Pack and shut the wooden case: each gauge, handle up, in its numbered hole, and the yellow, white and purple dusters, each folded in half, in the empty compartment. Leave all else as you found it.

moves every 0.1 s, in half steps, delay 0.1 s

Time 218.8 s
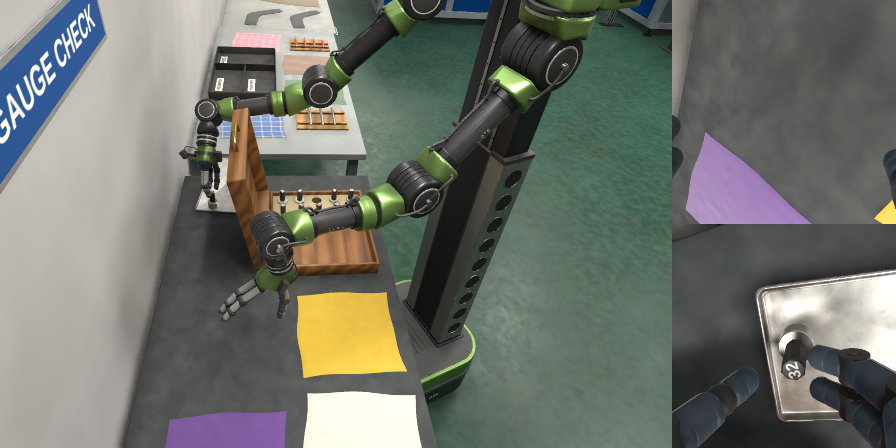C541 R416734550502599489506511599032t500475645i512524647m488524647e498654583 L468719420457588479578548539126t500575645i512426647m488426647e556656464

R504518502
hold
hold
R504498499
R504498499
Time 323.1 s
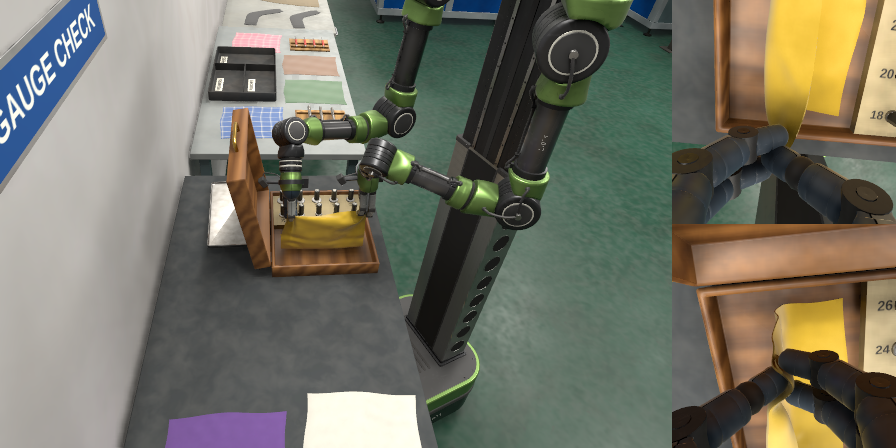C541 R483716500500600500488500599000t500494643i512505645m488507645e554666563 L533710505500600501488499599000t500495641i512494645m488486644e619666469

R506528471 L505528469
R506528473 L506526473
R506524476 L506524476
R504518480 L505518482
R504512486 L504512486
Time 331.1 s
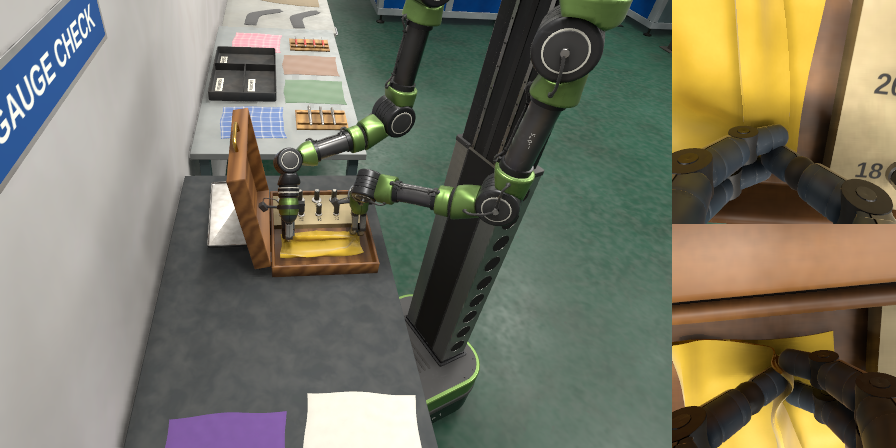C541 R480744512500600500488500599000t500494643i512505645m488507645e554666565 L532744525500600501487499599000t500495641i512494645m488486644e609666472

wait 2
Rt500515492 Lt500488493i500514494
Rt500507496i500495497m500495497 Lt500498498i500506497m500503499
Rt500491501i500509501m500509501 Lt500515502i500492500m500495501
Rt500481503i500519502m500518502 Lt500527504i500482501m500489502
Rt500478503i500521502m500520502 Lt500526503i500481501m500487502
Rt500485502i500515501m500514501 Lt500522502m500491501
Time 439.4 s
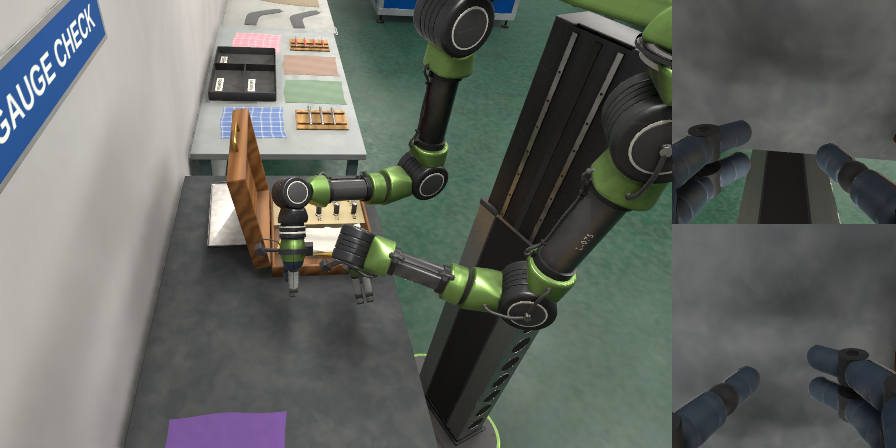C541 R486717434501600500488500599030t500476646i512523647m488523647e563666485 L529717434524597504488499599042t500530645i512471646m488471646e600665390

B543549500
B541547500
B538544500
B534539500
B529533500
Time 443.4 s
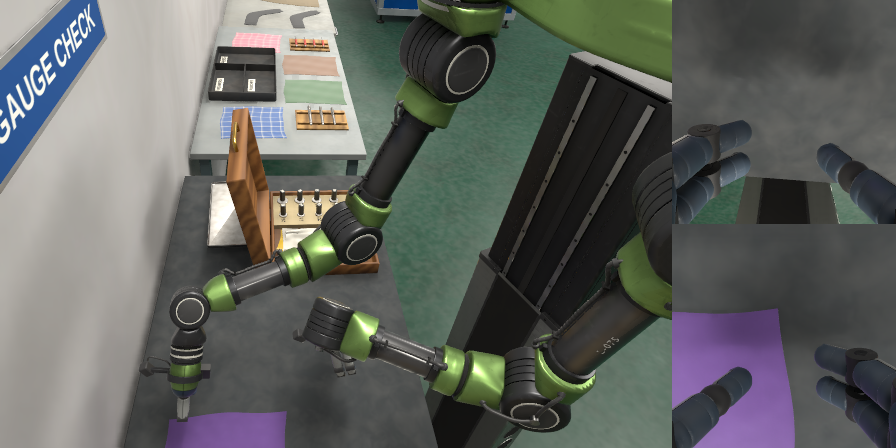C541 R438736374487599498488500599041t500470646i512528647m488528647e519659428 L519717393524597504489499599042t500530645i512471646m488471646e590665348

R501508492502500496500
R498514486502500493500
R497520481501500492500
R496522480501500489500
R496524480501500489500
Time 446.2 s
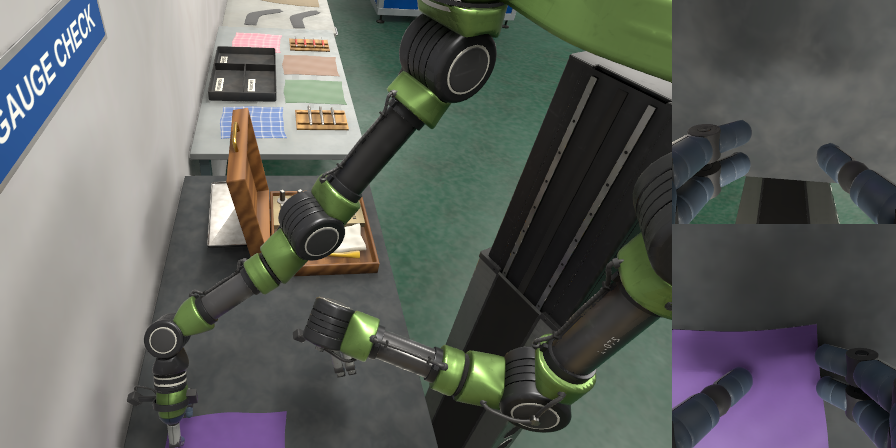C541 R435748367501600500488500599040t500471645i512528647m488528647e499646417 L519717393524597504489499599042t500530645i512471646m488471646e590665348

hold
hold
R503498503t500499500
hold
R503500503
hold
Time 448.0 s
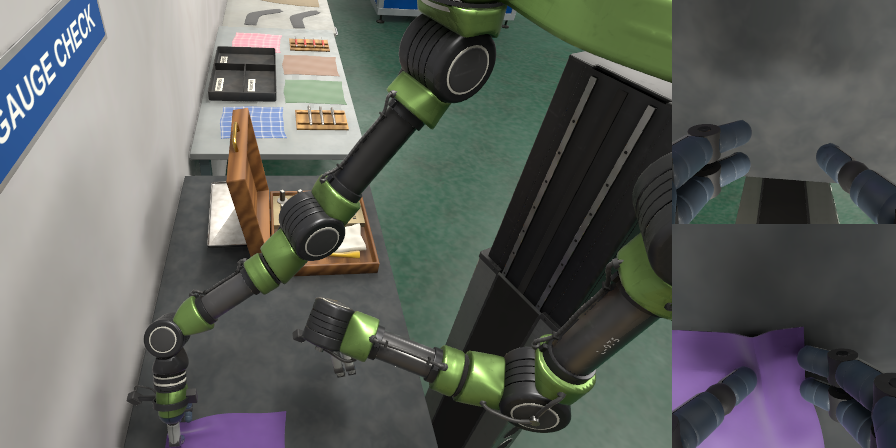C541 R435748367501600500488500599026t500473646i512516647m488516647e499646417 L519717393524597504489499599042t500530645i512471646m488471646e590665348

Ri500495500m500495500
Ri500495500m500494500
Ri500494500m500494500
Ri500494500m500494500
Ri500494500m500494500
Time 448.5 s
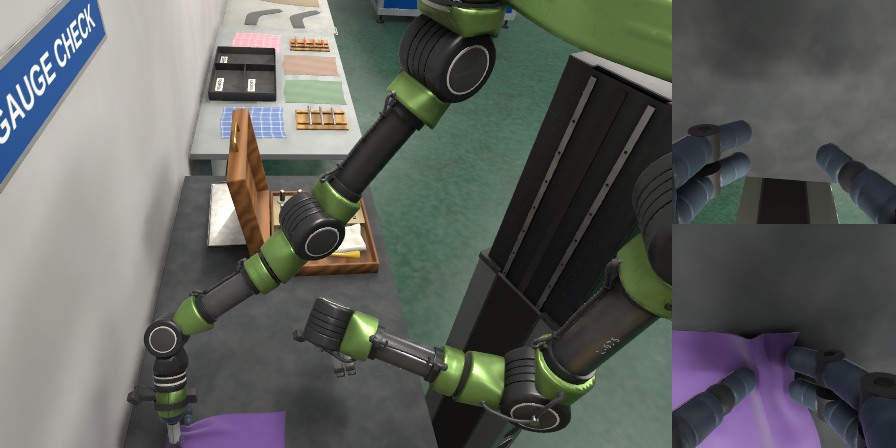C541 R435748367501600500488500599018t500473646i512509647m488508647e499646417 L519717393524597504489499599042t500530645i512471646m488471646e590665348

Ri500494500m500494500
Ri500494500m500494500
Rt500502499i500498499m500498499
Rt500511497i500494497m500493497
Rt500519494i500489494m500488494
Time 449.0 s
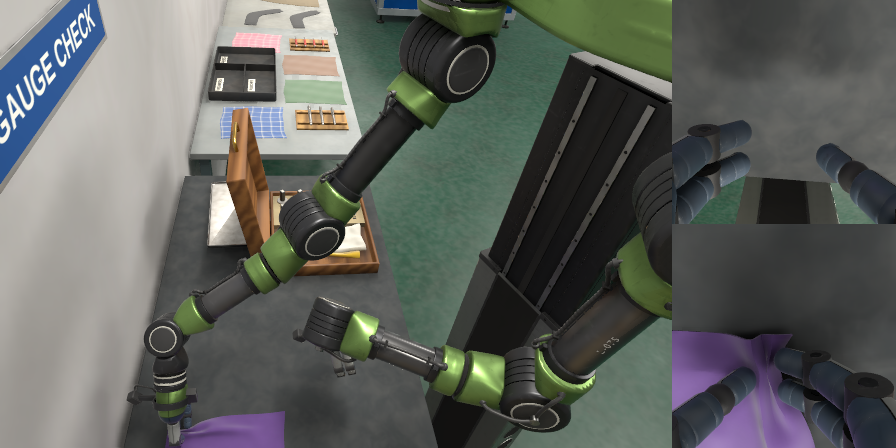C541 R435748367501600500488500599010t500475645i512502646m488502646e499646417 L519717393524597504489499599042t500530645i512471646m488471646e590665348

Rt500523491i500485492m500485492
Rt500517493m500488493
Rm500488494
Ri500489495
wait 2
R504486499 L502498496500500506500t500496500i500505500m500505500
R507472499 L503494492499500511500
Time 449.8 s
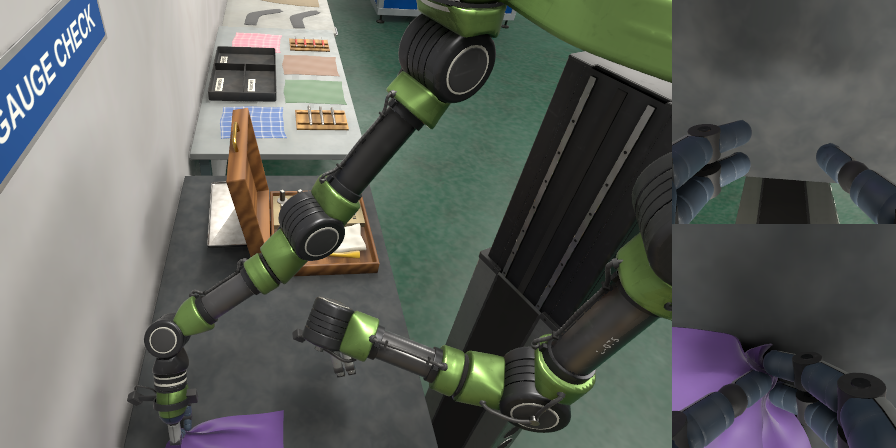C541 R435748367501600500488500599000t500483643i512496644m488497644e499647417 L519717393524597504489499599041t500529645i512472646m488472646e591665348

R513454497 L505492485497500518500t500496500
R519442497 L507490481497500524500i500501500m500501500
R523434496 L507488478497500527500t500493498i500505499m500505499
R526432496t500516494 L507488478495500528500t500499500i500501500m500501500
R529432493 L506488476497500530500t500494499i500505499m500505499
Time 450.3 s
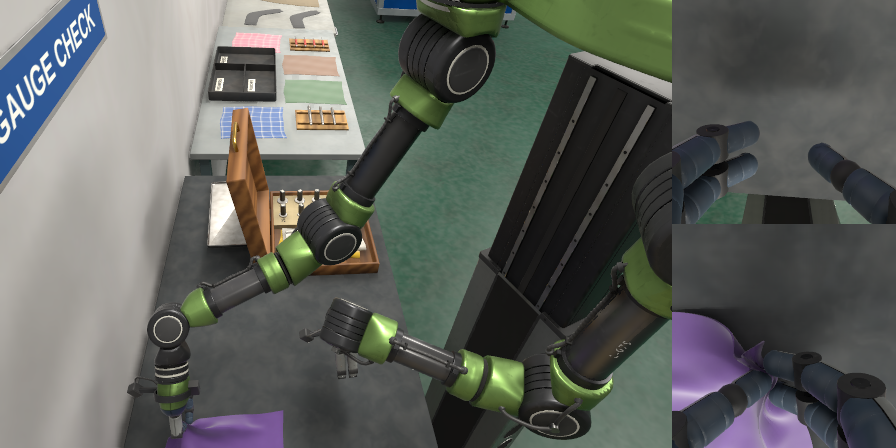C541 R439737366500600500488500599000t500483643i512496644m488497645e510654421 L519715389507600502489499599028t500522644i512478646m488478646e600666345

R532434494 L504488478497500530500t500500501i500501500m500501500
R535436491i500489494m500487493 L504488478497500530500t500502501i500499501m500499501
R537438491 L506490479495500528500i500498501m500498501
R537438491i500488494 L507490478495500528500
R536436492 L507490478497500530500
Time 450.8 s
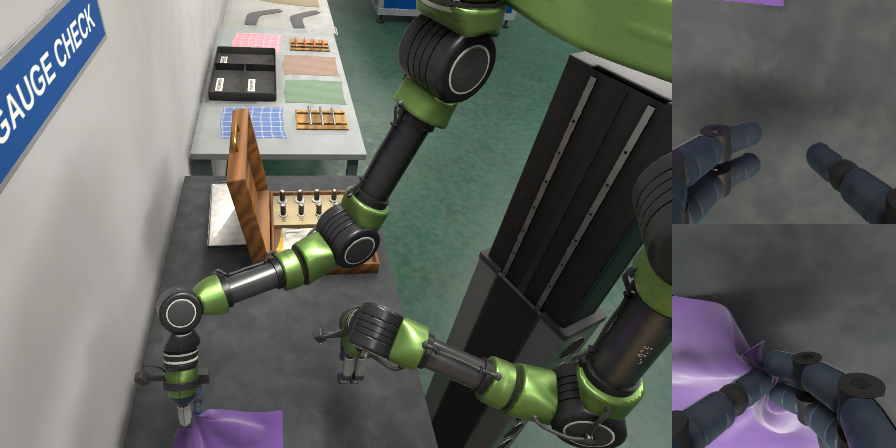C541 R445723364500600500488500599000t500484643i512496644m488497645e518659424 L520713384486599499489500599030t500524645i512477647m488477647e612665341

R536436492t500516493 L506488476497500530500
R536436492 L506490476497500530500
R536438492 L504490478497500530500
R536438490 L506490479497498530500
R536438490 L506490479497498530500
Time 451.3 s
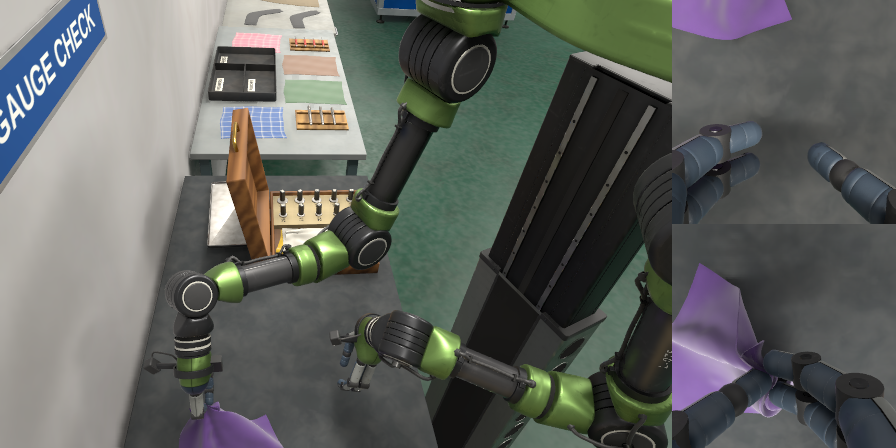C541 R453710363500600500488500599000t500483643i512496645m488497645e524661426 L520711379465594497489499599030t500524645i512477647m488477647e624663338

R535436491500500500500 L507490478495500528500
R536436492 L506490476495500528500
R536438492 L504490478497500530500
R536438492 L504490478497500530500
R536438495 L506490479497500530500
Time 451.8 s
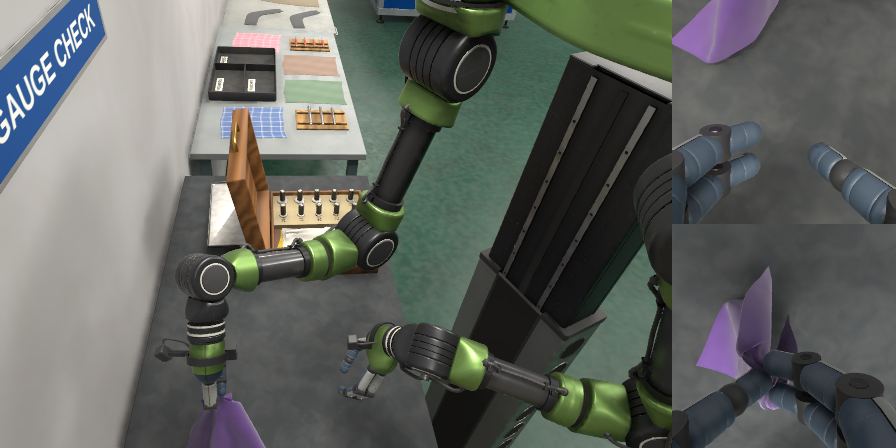C541 R460696361500600500488500599000t500483643i512496645m488497645e527662426 L520708374446584494489500599030t500524645i512477647m488477647e635659334

R536436495 L506490479497500530500
R536436498 L504490478497500530500
R535436501 L504490478497500530500
R537438502 L504492478497500530500
R537438505 L504492480497500530500
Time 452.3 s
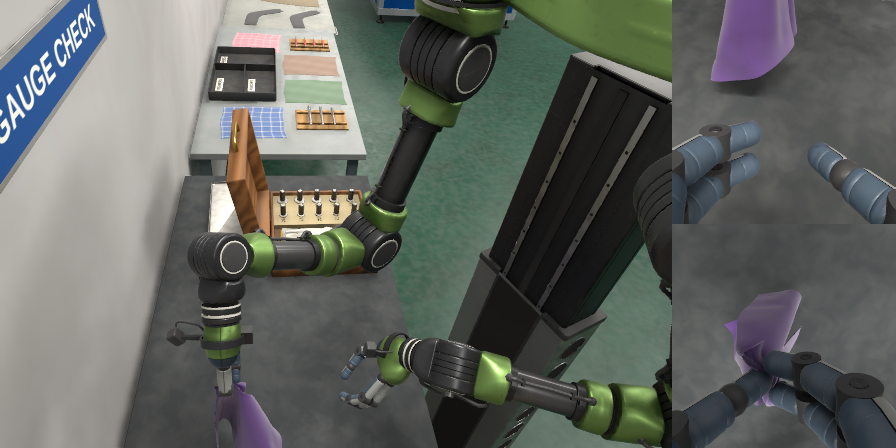C541 R468683360500600500488500599000t500483643i512496645m488497645e528662426 L520706369430571492489499599030t500524645i512477647m488477647e644655332

R537438505 L504492480495500528500
R535436507 L506492479495498528500
R537436505 L504490478497498530500
R535436507 L504492478497500530500
R535438507 L503492479497500530500
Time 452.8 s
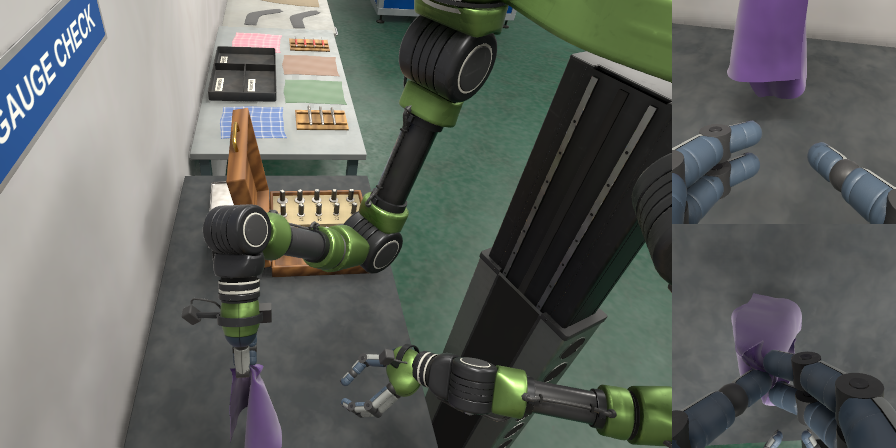C541 R475669361500600500488500599000t500483643i512496645m488497645e528662424 L521704364416554491488499599030t500524645i512477647m488477647e650651333

R532442506 L503492482497500527500
R530448503 L503492482497500524500
R524460503 L504492486497500518500
R518470503 L504494489496498514500
R511482504
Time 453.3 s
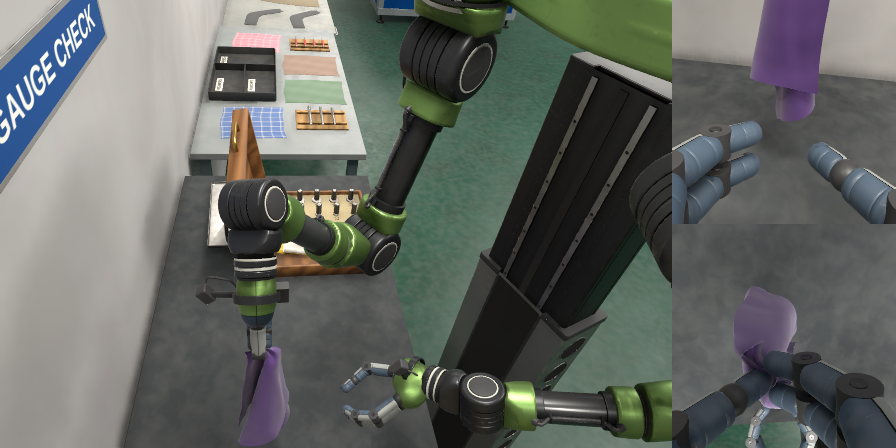C541 R481659361500600500488500599000t500483643i512496645m488497645e527661422 L521702360409540489488500599030t500524645i512477647m488477647e654650337

hold
L500498500500500503500
hold
L501500502
hold
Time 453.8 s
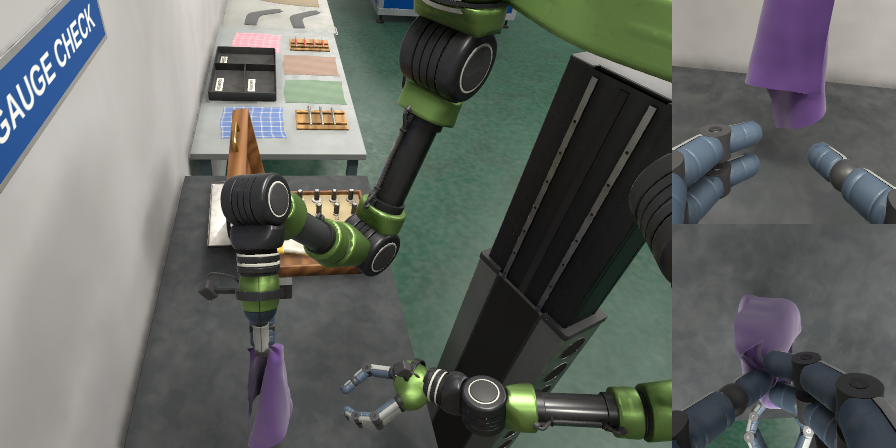C541 R481658362500600500488500599000t500483643i512496645m488497645e526660421 L521702360408538489488500599030t500524645i512477647m488477647e654650337

hold
hold
hold
hold
L500500506
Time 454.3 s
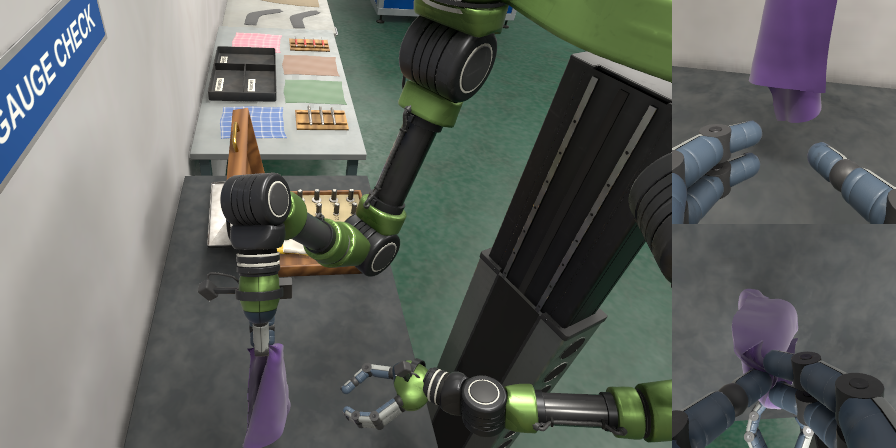C541 R481658362500600500488500599000t500483643i512496645m488497645e526660421 L521702360408538489488500599030t500524645i512477647m488477647e654650337

R501498504
hold
L503498503
hold
hold
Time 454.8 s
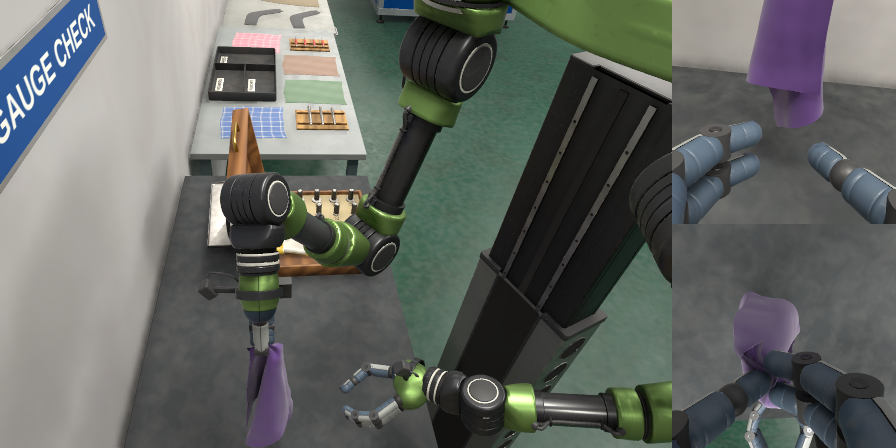C541 R481658362500600500488500599000t500483643i512496645m488497645e526660421 L521702360408538489488500599030t500524645i512477647m488477647e653650336

hold
hold
hold
hold
hold
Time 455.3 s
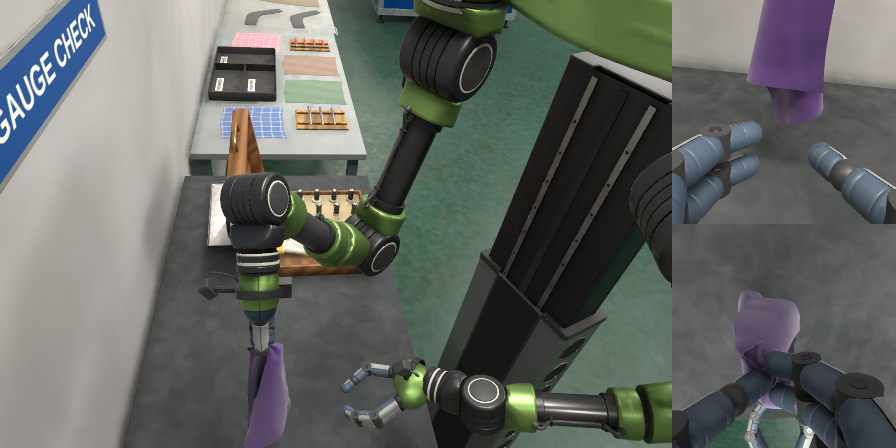C541 R481658362500600500488500599000t500483643i512496645m488497645e526660421 L521702360408538489488500599030t500524645i512477647m488477647e653650336

hold
B495495500
B487487500
B478477500
R506496516 B470469500
B463462499
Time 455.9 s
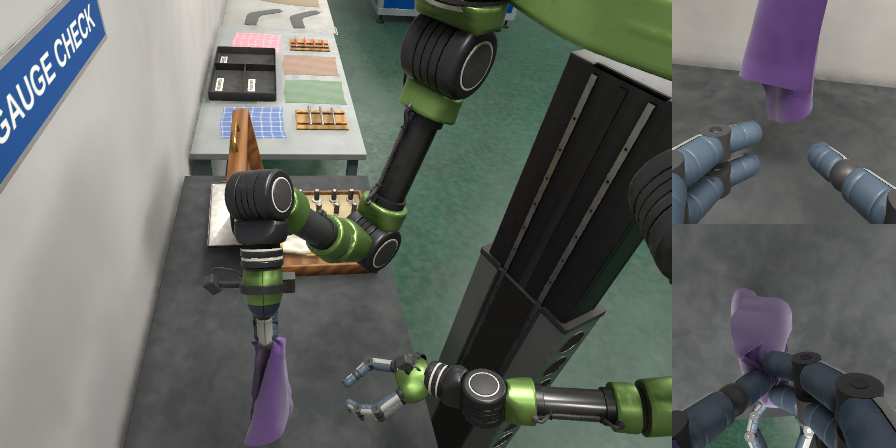C541 R483658369500600501488499599000t500483643i512496645m488497645e530661433 L523703368408538489488499599030t500524645i512477647m488477647e657650346

B458457499
B455455500
B455455500
B458457500
B462461499
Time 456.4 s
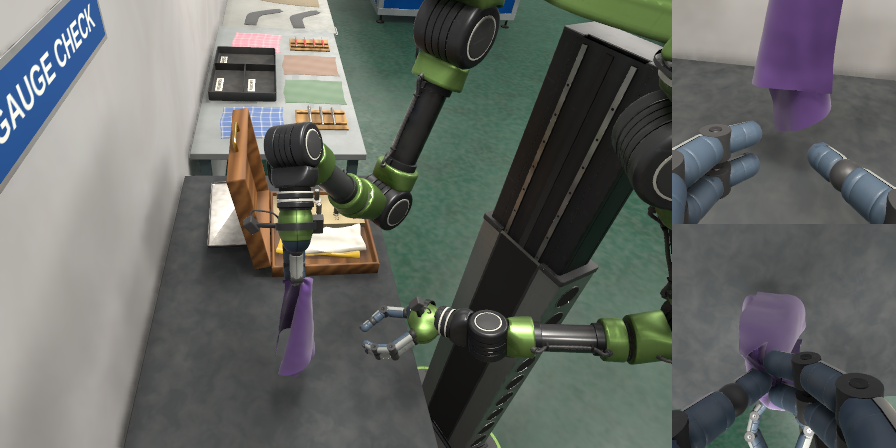C541 R494658403500600500488500599000t500483643i512496645m488497645e540660465 L533702402408537489488500599030t500524645i512477647m488477647e666650379

B467467499
B474474500
B483482500
B492491500
B496493500
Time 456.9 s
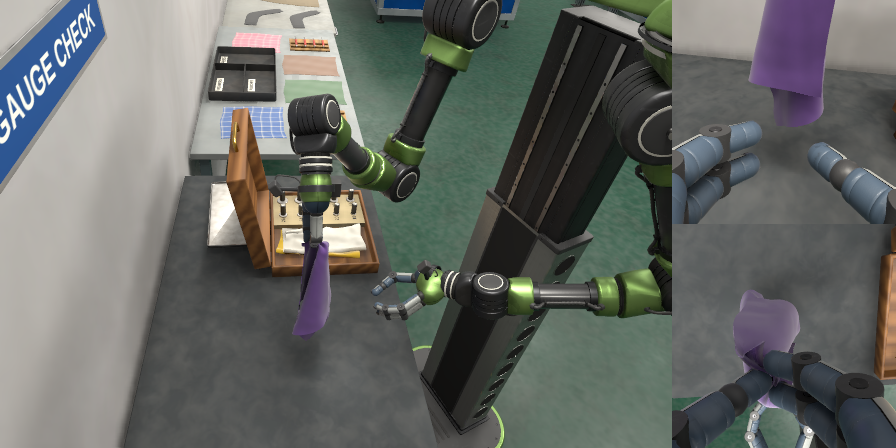C541 R500658424500600499488501599000t500483643i512496645m488497645e545660482 L539702422408537489488500599030t500524645i512477647m488477647e671650396

B495486500
B491474500
B486463500
B482453500
B480446500
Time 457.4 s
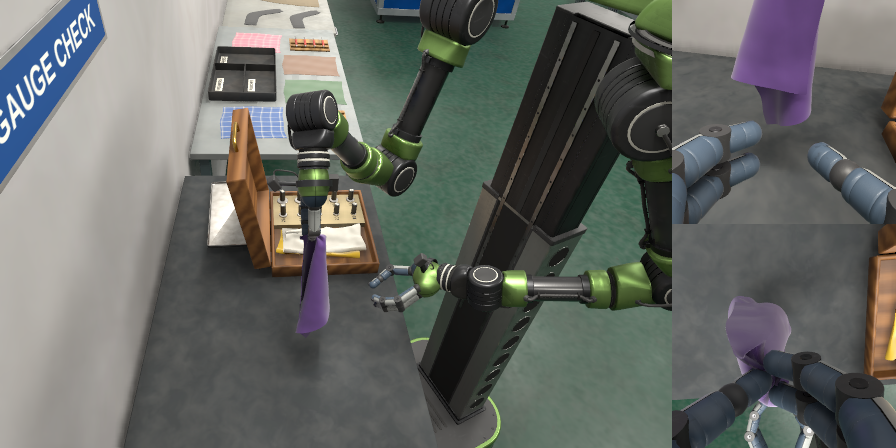C541 R497658434500600501488499599000t500483643i512496645m488497645e543661498 L537703432408538490488499599030t500524645i512477647m488477647e669650411

B478441501
B478440501
L500502494502500499500 B478441500
B480445500
B482451500
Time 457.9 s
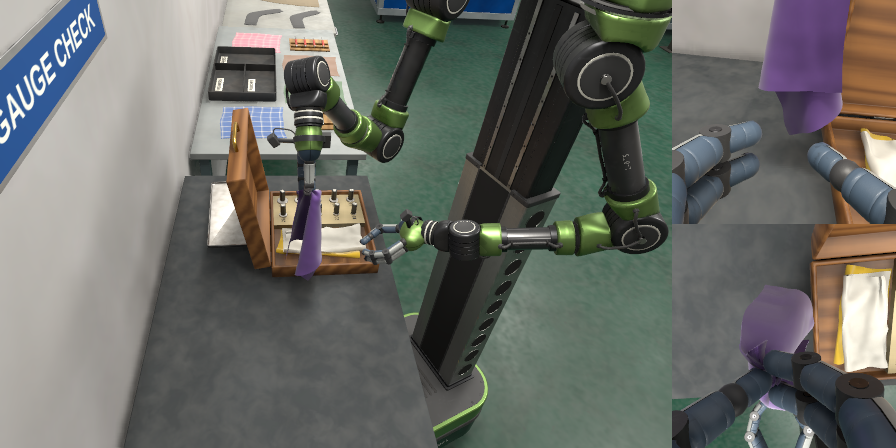C541 R493658469500600500488500599000t500483643i512496645m488497645e538660531 L533702468408538489488500599030t500524645i512477647m488477647e665650446

B485459500
B488469500
B492480500
L503500492 B497491500
hold
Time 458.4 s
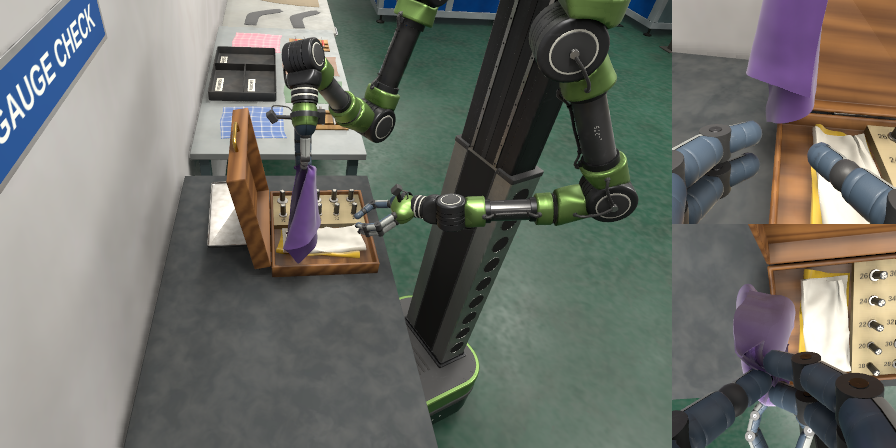C541 R491658488500600499488501599000t500483643i512496645m488497645e536660546 L530702487408538489488500599030t500524645i512477647m488477647e663650461

hold
hold
hold
hold
hold
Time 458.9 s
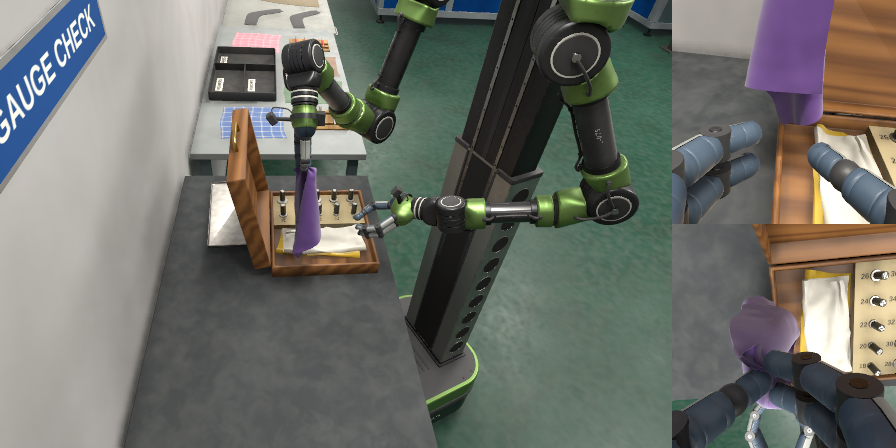C541 R491658486500600500488500599000t500483643i512496645m488497645e536660546 L530702485408538489488499599030t500524645i512477647m488477647e663650461

hold
hold
hold
hold
hold
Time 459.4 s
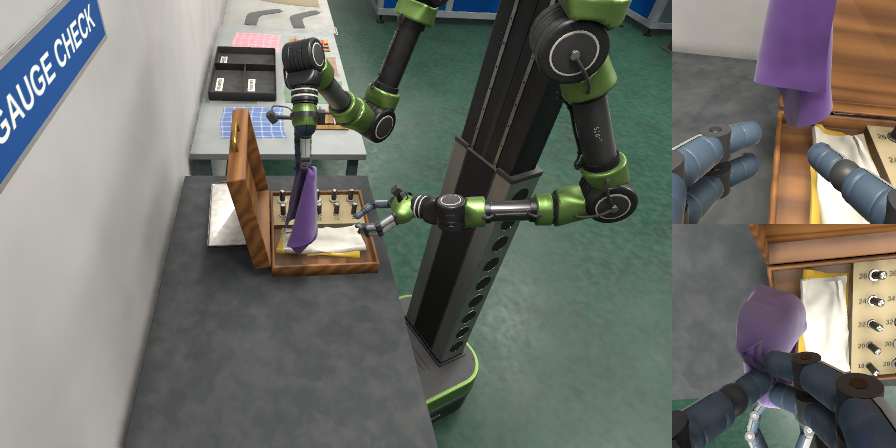C541 R491658487500600500488500599000t500483643i512496645m488497645e536660547 L530702486408538489488499599030t500524645i512477647m488477647e663650461

hold
hold
hold
hold
hold
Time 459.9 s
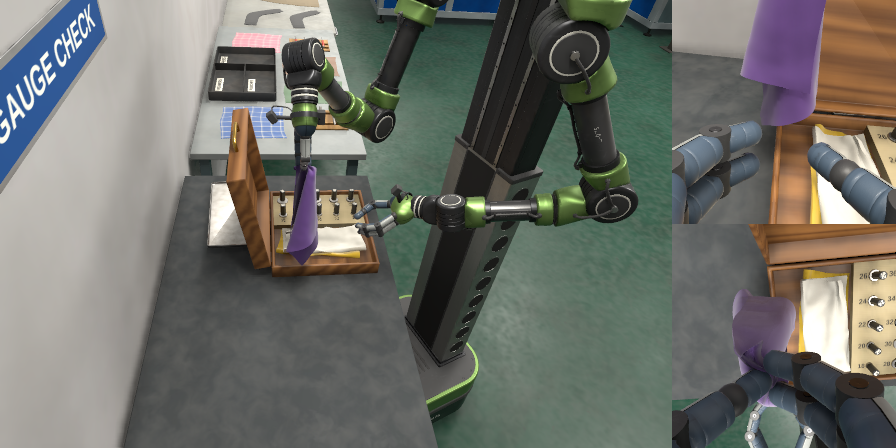C541 R491658487500600500488500599000t500483643i512496645m488497645e536660547 L530702486408538489488500599030t500524645i512477647m488477647e663650461

hold
hold
hold
hold
hold
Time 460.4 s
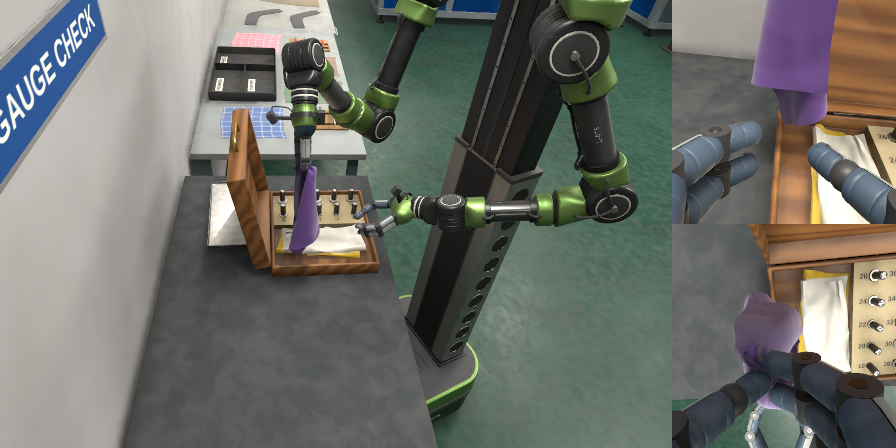C541 R491658487500600500488500599000t500483643i512496645m488497645e536660547 L530702486408538489488499599030t500524645i512477647m488477647e663650461

hold
hold
hold
hold
hold
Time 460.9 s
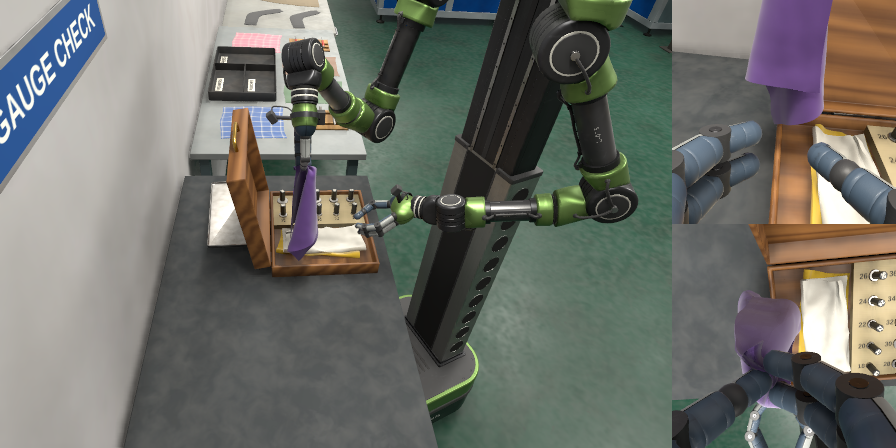C541 R491658487500600500488500599000t500483643i512496645m488497645e536660547 L530702486408538489488499599030t500524645i512477647m488477647e663650461

hold
hold
hold
hold
hold
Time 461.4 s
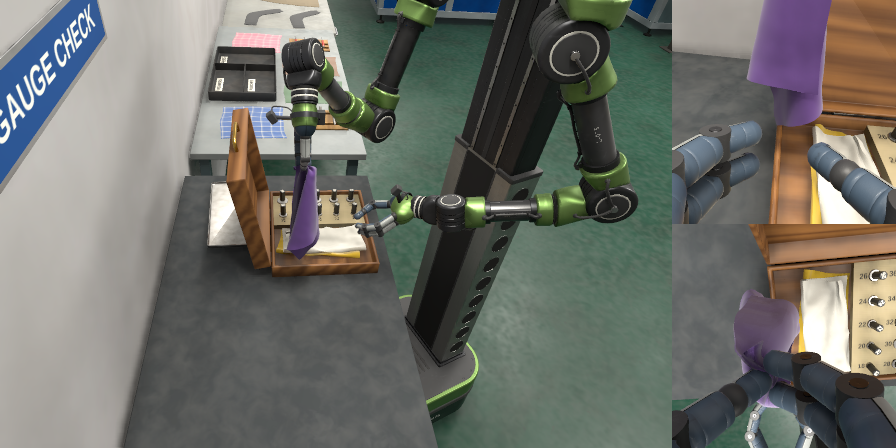C541 R491658487500600500488500599000t500483643i512496645m488497645e536660547 L530702486408538489488499599030t500524645i512477647m488477647e663650461

hold
hold
hold
hold
hold
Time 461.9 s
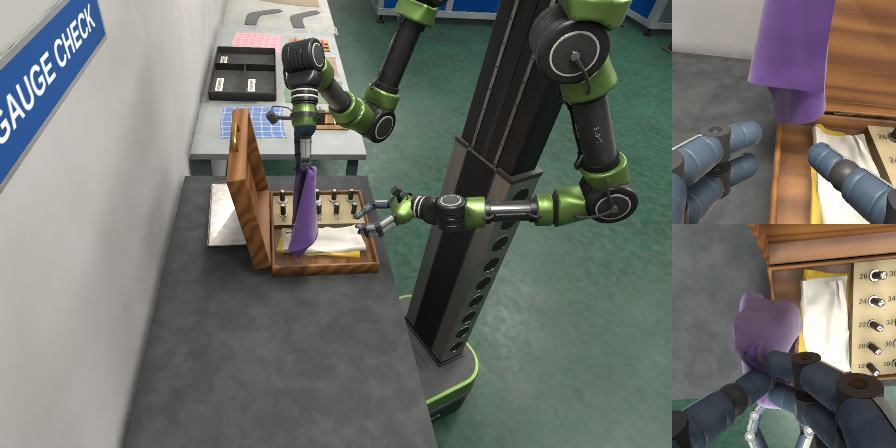C541 R491658487500600500488500599000t500483643i512496645m488497645e536660547 L530702486408538489488499599030t500524645i512477647m488477647e663650461

hold
hold
hold
hold
hold
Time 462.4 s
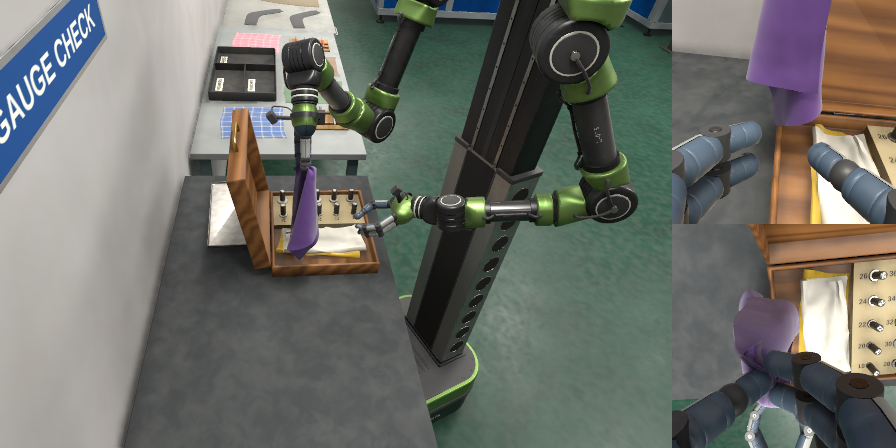C541 R491658487500600500488500599000t500483643i512496645m488497645e536660547 L530702486408538489488499599030t500524645i512477647m488477647e663650461

hold
hold
Lt500501500i500499500m500499500
R503498503500504500500 L498498504500498497500t500509500i500491500m500491500
R501498504500508500500 L495498510500496494500t500512500i500488500m500488500
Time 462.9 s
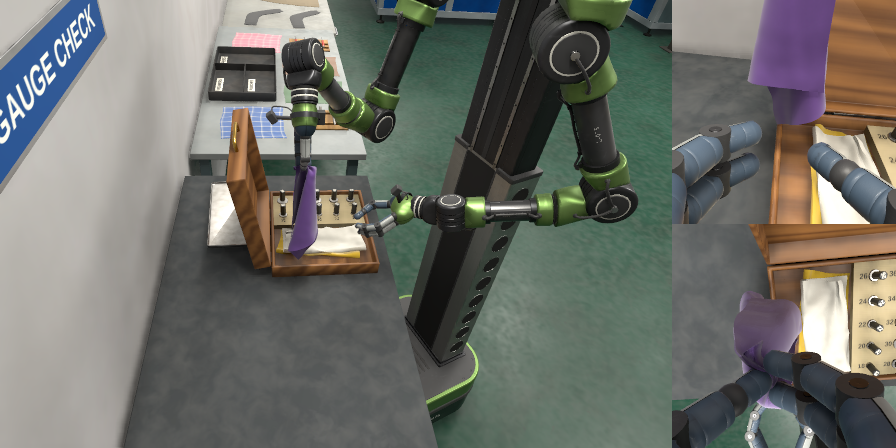C541 R491658487500600500488500599000t500483643i512496645m488497645e536660547 L530702486408538489488499599031t500525645i512477647m488477647e663650461

R502498506500512500500 L489496515501494489500
R501500507500516500500 L485494519502492485500
R501500507500520500500 L480492523502490485500
R501498507500520500500 L479490524502490485500
R501498507500520500500 L479490524502490485500
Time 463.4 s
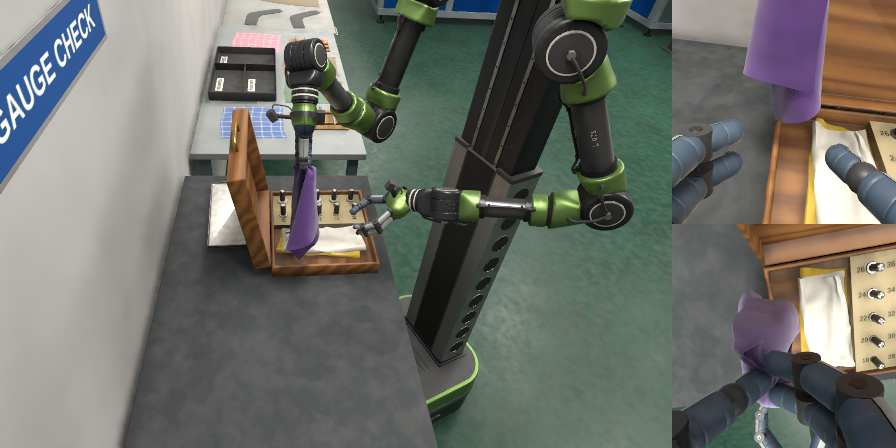C541 R491658488501600500499500600000t500483643i512496645m488497645e537661547 L527702489413547485483500599054t500536645i512465647m488465647e657653454

R502498509500520500500 L480490523504490483500
R502500509501522502500 L482492521504488483500
R502500509501522502500 L480492520504488483500
R501498507500520500500 L479494521502486487500
R501498507500520500500 L477494520501484492500
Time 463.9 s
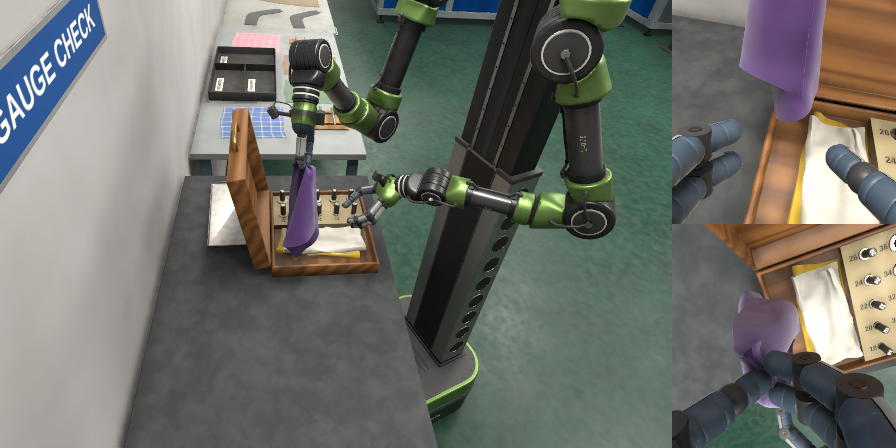C541 R491658489500600501513499599000t500483643i512496645m488497645e539662548 L523701493419556481477500597054t500536645i512465647m488465647e650656452

R499498508500520500500 L477496523500482494500
R501500507500522500500 L477496523502480499500
R501498507500522500500 L476496524500480500500
R501498507500520500500 L476496524500480500500
R502498509503520500500 L476496524500480500500
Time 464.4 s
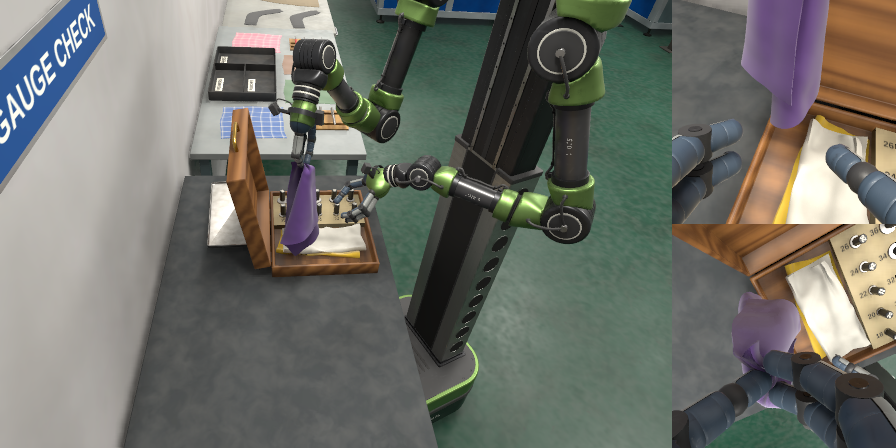C541 R490658490501600501530499596000t500484643i512496645m488497645e540662549 L517700497425559470463500593054t500536645i512465647m488465647e638661453

R502500509503520500500 L476496524501480502500
R501500507500520500500 L476496524500480500500
R501498507500520500500 L476496524500480500500
R501498507500520500500 L479496521500482500500
R502498506500518500500 L482496521500484500500
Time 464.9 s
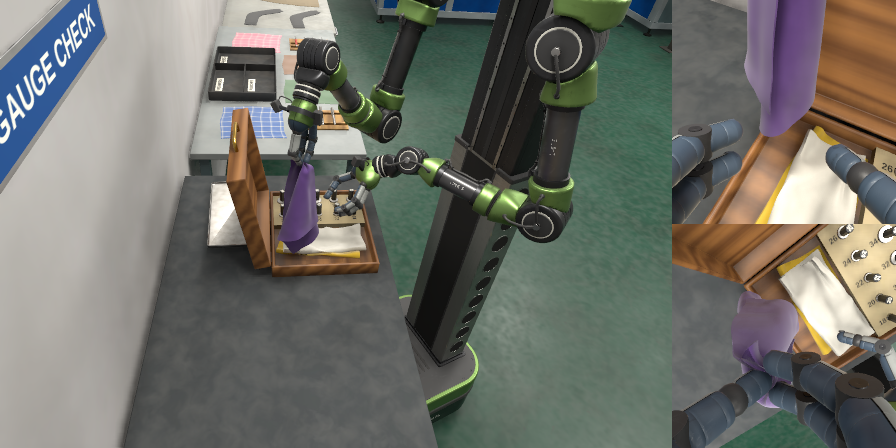C541 R490658492501600501543498590000t500484643i512496645m488497645e542662550 L512699502430559459449500586054t500536645i512465647m488465647e627664457

R503500503500514500500 L485498516500486500500
R503498503500510500500 L489496512500490500500
L495498507
hold
hold
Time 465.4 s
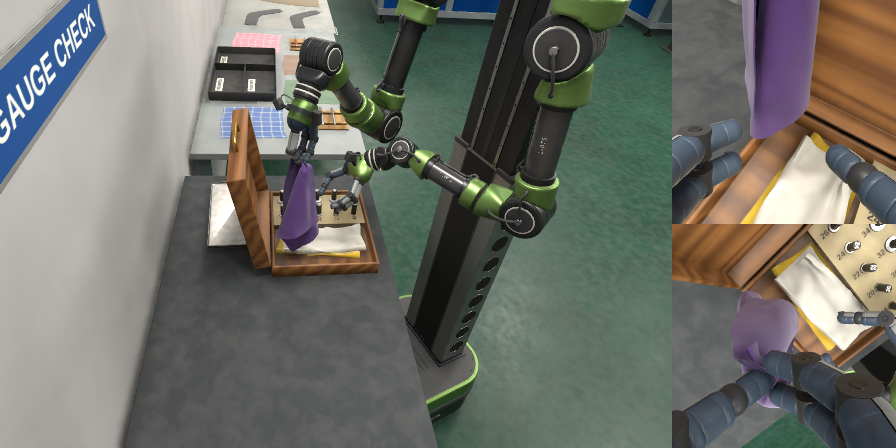C541 R490658492502600501551498586000t500484643i512496645m488497645e542663550 L509699504434559454443500582054t500536645i512465647m488465647e622665461

hold
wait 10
L501500492
L498500483
L495500467
L491498457
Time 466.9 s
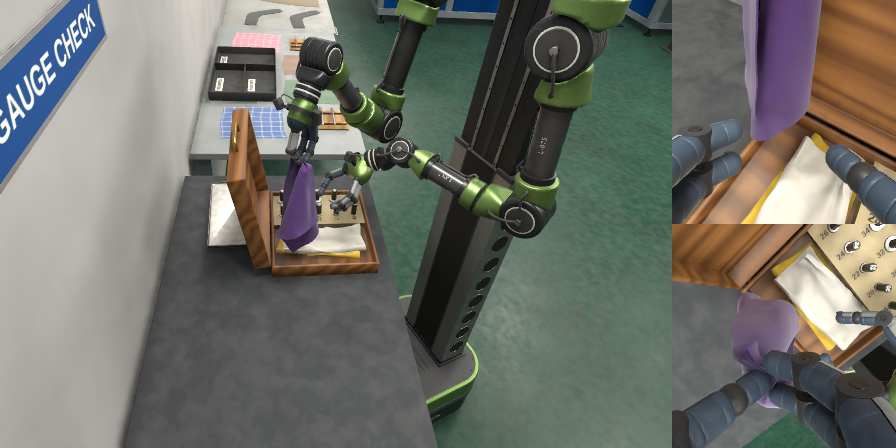C541 R490658492502600501551498586000t500484643i512496645m488497645e542663550 L508699503434559454443500582054t500536645i512465647m488465647e623665460

L492500451
L491500450
L491502450
L486502451
L482504452
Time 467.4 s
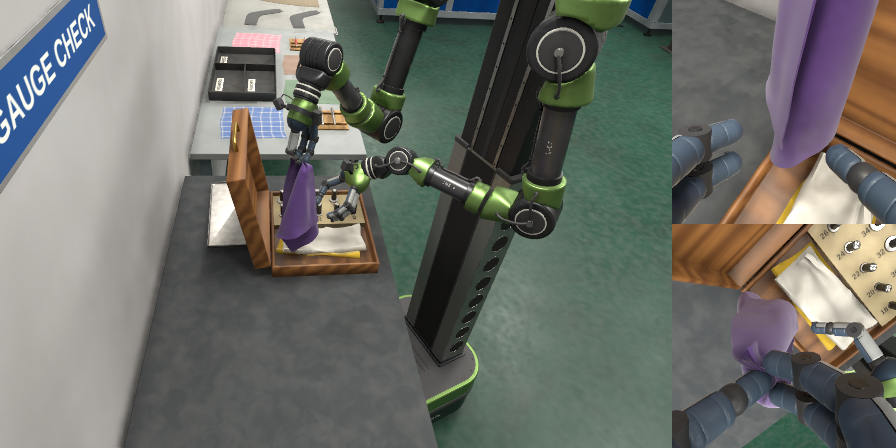C541 R490658492502600501551498586000t500484643i512496645m488497645e542663550 L506699492434559454443500582054t500536645i512465647m488465647e628664460

L479506455
L479506458
L481506463
L486504472
L490502480
